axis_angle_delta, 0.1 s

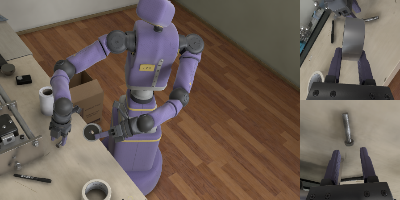R 380 -382 46, 4 -11 -99, 48 87 -8, 33. L 408 -233 107, 1 -92 -40, -67 29 -68, 26. Camera 1186 -302 1063, -70 21 -69, 13 98 16

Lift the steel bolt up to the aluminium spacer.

right position: 0.0 0.0 -0.2
left position: 0.0 0.0 0.0; rotation: -0.92 0.38 -0.04 0.2; gripper: 0.0
